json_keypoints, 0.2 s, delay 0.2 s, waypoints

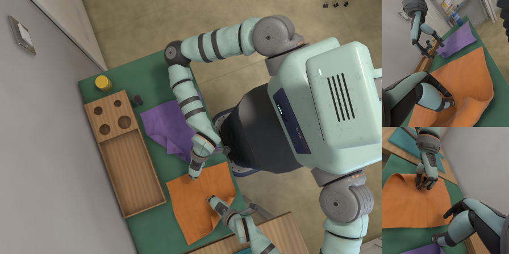R 382 34 69, 0 0 -100, 71 70 0, 26, tips 13 13 105, 12 66 105, 5 37 63. L 357 171 14, 4 -6 -100, -56 82 -7, 0, tips 13 -31 105, 14 -43 105, 5 -37 63. Base. Camera 386 -3 1165, -4 -10 -99, -93 36 0
{"right": {"points": [382.3, 34.0, 188.7, 365.5, 17.5, 68.8, 398.3, 49.8, 68.6], "thumb": [13.1, 12.8, 104.8], "index": [12.4, 65.9, 105.1], "middle": [5.3, 36.9, 62.8]}, "left": {"points": [352.8, 177.7, 134.2, 351.8, 179.1, 13.8, 363.1, 162.6, 15.2], "thumb": [13.0, -30.9, 104.8], "index": [14.4, -43.2, 105.4], "middle": [5.2, -36.8, 62.7]}, "base": [0.0, 0.0, 0.000]}

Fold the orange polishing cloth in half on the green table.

{"right": {"points": [382.8, 34.1, 189.0, 366.0, 17.6, 69.1, 398.8, 49.9, 68.9], "thumb": [12.9, 13.0, 104.7], "index": [12.9, 66.3, 105.4], "middle": [5.3, 36.8, 62.7]}, "left": {"points": [353.4, 177.9, 134.7, 351.7, 179.2, 14.3, 363.0, 162.8, 15.6], "thumb": [13.9, -44.7, 99.7], "index": [16.3, -30.1, 100.3], "middle": [5.2, -36.9, 58.9]}, "base": [0.3, 0.0, 0.000]}
